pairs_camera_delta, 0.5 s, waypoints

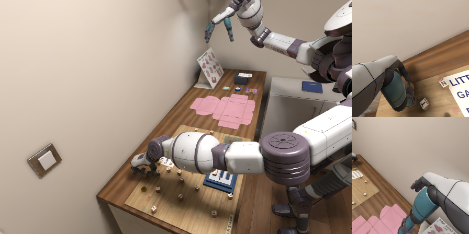R 261 -467 1135, 8 83 56, -98 -4 19, 119, tips 21 -14 152, 30 130 154, 6 130 155. L -153 288 946, 8 83 56, 97 6 -22, 9, tips 24 -37 132, 26 -78 135, 8 -54 91. Base. Camera 1644, -8 -83 -56

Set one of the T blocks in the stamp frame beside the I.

R: position x=+0 y=+0 z=+1 | L: position x=+0 y=+0 z=+0 grip=-8 thumb thumb_x=+0 thumb_y=-4 thumb_z=+1 index index_x=+0 index_y=+7 index_z=+1 middle middle_x=+0 middle_y=+0 middle_z=+2 | base forward=+0 left=+0 turn_left=+0.0
